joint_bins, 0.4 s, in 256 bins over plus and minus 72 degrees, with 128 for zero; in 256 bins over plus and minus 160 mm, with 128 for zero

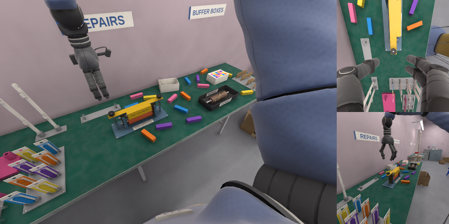R joints 129 14 -110 106 -69 34 -3, 666 73 1049, 0 1 -100, -100 -8 0, 70, tips 0 -47 177, 15 45 178, -15 45 178. Torso joints 550. Base. Camera 131 -33 1368, 66 -26 -71, -36 -93 0

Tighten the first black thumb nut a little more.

128 128 128 128 128 128 127 117 128 128 128 128 128 128 128 128 128 128 128 128 128
